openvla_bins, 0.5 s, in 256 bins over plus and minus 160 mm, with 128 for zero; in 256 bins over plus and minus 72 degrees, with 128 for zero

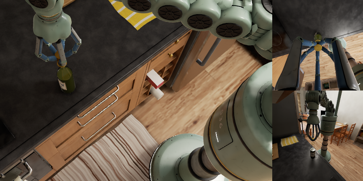R -226 -106 899, -12 39 91, 86 51 -10, 23, tips 0 -15 190, 16 -5 191, 11 15 191, -11 15 191, -16 -5 191. Camera 1045, 10 -39 -92

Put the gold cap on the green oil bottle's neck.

126 136 145 128 128 128 57 128 127 128 128 128 129 128 128 129 128 128 129 128 129 128
